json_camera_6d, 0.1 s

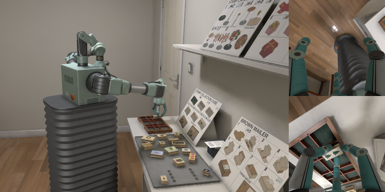R 111 146 1975, -1 97 25, 71 18 -68, 27, tips 0 -22 146, 18 10 147, -19 11 146. L -344 -130 2048, -1 97 25, 100 3 -7, 142, tips 0 82 147, 71 -41 147, -71 -41 147. Base. Camera 1507, 2 -97 -25
{"right": {"position": [0.111, 0.146, 1.975], "rotation": [0.706, -0.167, 0.688, 0.708, 0.185, -0.682], "gripper": 0.027, "thumb": [0.000, -0.022, 0.146], "index": [0.018, 0.010, 0.147], "middle": [-0.019, 0.011, 0.146]}, "left": {"position": [-0.344, -0.130, 2.048], "rotation": [0.081, -0.245, 0.966, 0.997, 0.034, -0.074], "gripper": 0.142, "thumb": [0.000, 0.082, 0.147], "index": [0.071, -0.041, 0.147], "middle": [-0.071, -0.041, 0.147]}, "base": [0.000, 0.000, 0.000]}

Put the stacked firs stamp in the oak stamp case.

{"right": {"position": [0.110, 0.149, 1.976], "rotation": [0.706, -0.154, 0.691, 0.708, 0.188, -0.681], "gripper": 0.012, "thumb": [0.000, -0.018, 0.144], "index": [0.017, 0.009, 0.146], "middle": [-0.015, 0.006, 0.144]}, "left": {"position": [-0.344, -0.130, 2.049], "rotation": [0.081, -0.246, 0.966, 0.997, 0.035, -0.074], "gripper": 0.142, "thumb": [0.000, 0.082, 0.147], "index": [0.071, -0.041, 0.147], "middle": [-0.071, -0.041, 0.147]}, "base": [0.000, 0.000, 0.000]}
